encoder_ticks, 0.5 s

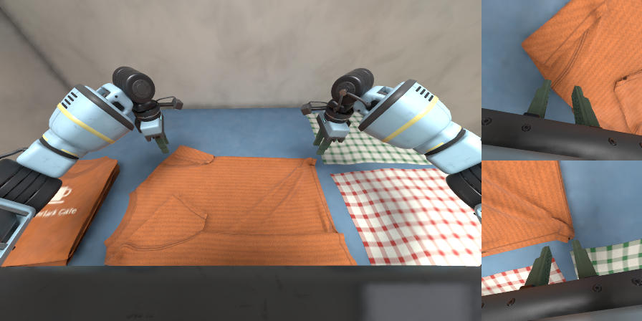R joints 98 41 -67 86 -103 100 -46, 566 -269 904, -2 1 -100, 100 -4 -3, 33. L joints 91 35 -54 84 68 -108 -33, 572 261 906, -3 0 -100, -95 -30 3, 33. Torso joints 409. Base. Head 0 52. Camera 188 0 1308, 62 0 -78, 0 -100 0
3165,2513,1289,3025,874,3190,1521,33,3088,2451,1428,3003,2819,817,1670,33,409,0,0,2048,2047,2636

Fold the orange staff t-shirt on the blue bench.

3202,2523,1324,3061,871,3221,1538,33,3105,2442,1497,3040,2790,763,1675,33,361,0,0,2048,2046,2635
